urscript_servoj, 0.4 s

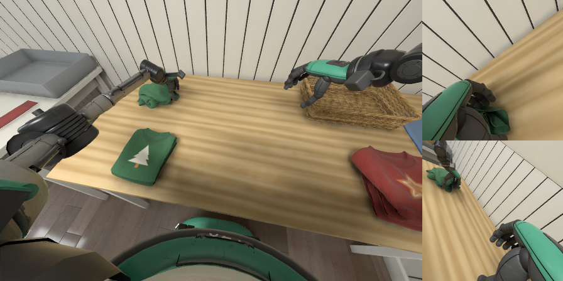R joints 73 73 -63 117 78 -45 10, 523 -189 220, 21 16 -96, 78 57 26, 61, tips 15 9 124, 21 85 125, 4 85 125, -13 86 121, -27 87 110. L joints 66 35 -58 57 45 -47 27, 713 299 43, 10 1 -100, -99 -6 -10, 60, tips 15 -9 124, 22 -85 125, 4 -84 125, -13 -85 122, -28 -87 109. Torso joints 257. Base. Head 9 49. Camera 124 12 499, 56 10 -82, 15 -99 -2
servoj([1.2734, 1.2669, -1.1045, 2.0507, 1.3632, -0.7874, 0.1751]) # right
rq_move(93) # right
set_thumb([0.015, 0.009, 0.124]) # right
set_index([0.021, 0.085, 0.125]) # right
set_middle([0.004, 0.085, 0.125]) # right
set_ring([-0.013, 0.086, 0.121]) # right
set_little([-0.027, 0.087, 0.110]) # right
servoj([1.1483, 0.6129, -1.0201, 0.9921, 0.7807, -0.8219, 0.4658]) # left
rq_move(94) # left
set_thumb([0.015, -0.009, 0.124]) # left
set_index([0.022, -0.085, 0.125]) # left
set_middle([0.004, -0.084, 0.125]) # left
set_ring([-0.013, -0.085, 0.122]) # left
set_little([-0.028, -0.087, 0.109]) # left
set_torso([0.257])
set_base([0.000, 0.000, 0.0000])
set_head([0.1512, 0.8514])

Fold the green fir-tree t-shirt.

rq_move(92) # right
servoj([1.1215, 0.5967, -1.0210, 0.9536, 0.7707, -0.7755, 0.4602]) # left
set_index([0.021, -0.085, 0.125]) # left
set_middle([0.004, -0.085, 0.125]) # left
set_base([0.000, 0.000, 0.0001])
set_head([0.1530, 0.8519])
